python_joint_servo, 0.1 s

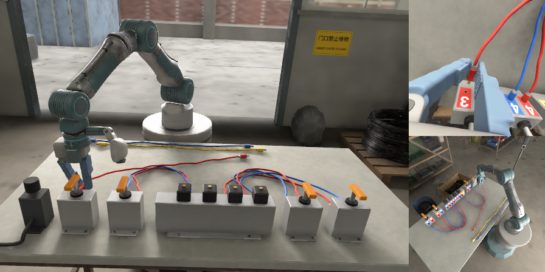R joints 21 44 74 3 63 -21, 651 -220 859, -1 6 -100, 3 100 6, 13. Torso joints 62. Base. Camera 1413 101 1369, -91 2 -40, 0 100 4
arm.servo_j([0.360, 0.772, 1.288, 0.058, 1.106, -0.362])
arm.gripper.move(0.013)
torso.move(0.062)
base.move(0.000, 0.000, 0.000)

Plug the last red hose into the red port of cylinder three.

arm.servo_j([0.356, 0.797, 1.271, 0.057, 1.092, -0.385])
arm.gripper.move(0.007)
